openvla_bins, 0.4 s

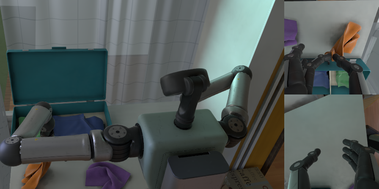R 237 250 1669, 4 70 71, 8 71 -70, 59, tips 0 -39 145, 23 38 147, 0 38 146, -23 38 147. L -453 301 1464, -14 75 65, -98 1 -22, 1, tips 0 11 143, 23 -78 145, 0 -8 144, -23 -77 145. Base. Camera 1320, 13 -80 -59

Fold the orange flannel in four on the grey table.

128 128 128 128 128 128 122 128 128 128 128 128 128 128 128 128 128 128 128 136 93 133 123 151 148 0 128 128 128 128 128 128 128 128 128 128 128 128 128 128 128
